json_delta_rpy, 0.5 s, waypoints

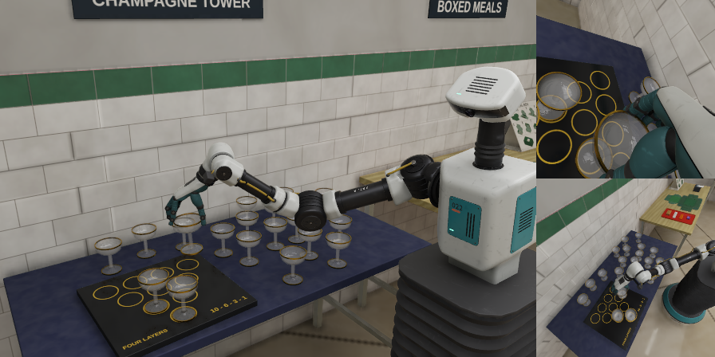R 571 -590 250, 0 0 -100, 80 -59 0, 81, tips 16 0 126, 21 97 127, 4 96 126, -12 97 122, -28 95 107. Base. Camera 1060 591 825, -52 -79 -33, -84 55 0

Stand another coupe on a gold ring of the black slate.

{"arm": {"position": {"x": -1.1, "y": -1.7, "z": -2.0}, "rotation": {"roll": 0.0, "pitch": 0.2, "yaw": 0.0}, "grip": 0.69, "thumb": {"thumb_x": 0.0, "thumb_y": 32.0, "thumb_z": 0.0}, "index": {"index_x": -1.5, "index_y": -18.0, "index_z": 2.0}, "middle": {"middle_x": 0.0, "middle_y": -7.4, "middle_z": -0.5}, "ring": {"ring_x": 0.0, "ring_y": -0.2, "ring_z": 0.0}, "little": {"little_x": -0.3, "little_y": 1.6, "little_z": -0.2}}, "base": {"forward": 1.4, "left": 2.2, "turn_left": 0.6}}
